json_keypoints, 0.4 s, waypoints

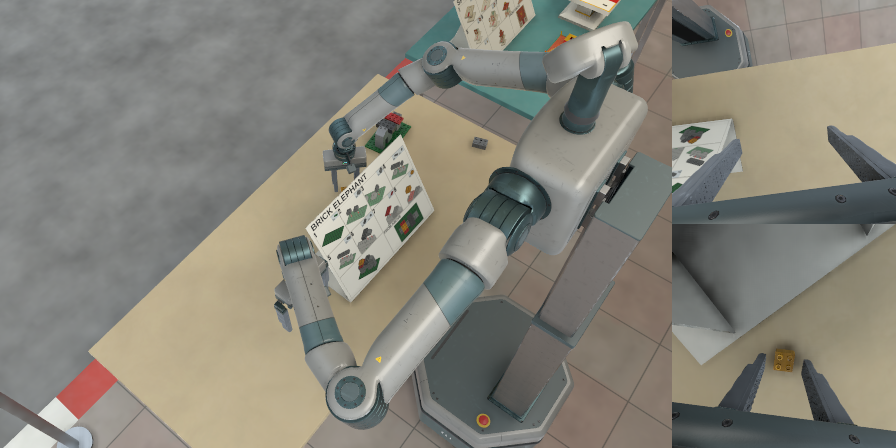R 647 24 48, 0 0 -100, 71 70 0, 54. L 395 494 261, 0 0 -100, 1 100 0, 128. Base. Camera -126 924 1658, 37 -40 -84, -78 -63 -4
{"right": {"points": [646.8, 24.2, 168.0, 620.6, -1.9, 48.0, 673.3, 50.0, 48.0]}, "left": {"points": [394.6, 494.1, 380.6, 395.3, 568.3, 260.7, 394.3, 420.3, 260.5]}, "base": [0.0, 0.0, 0.000]}

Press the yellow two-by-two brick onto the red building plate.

{"right": {"points": [649.9, 22.7, 151.6, 623.7, -3.9, 31.7, 675.8, 48.5, 31.5]}, "left": {"points": [394.5, 494.4, 380.6, 395.2, 568.6, 260.7, 394.2, 420.6, 260.5]}, "base": [0.0, 0.1, 0.000]}
